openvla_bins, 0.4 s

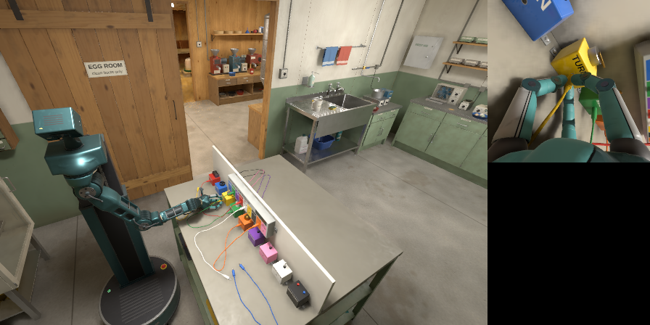R -157 257 1494, 82 4 56, 56 0 -83, 7, tips 0 -11 150, 11 7 151, -9 5 151. Base. Camera 1943, 3 -83 -56

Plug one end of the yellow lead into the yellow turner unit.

131 127 129 128 128 128 57 128 128 128 128 128 128 128 128 128 128 128 128
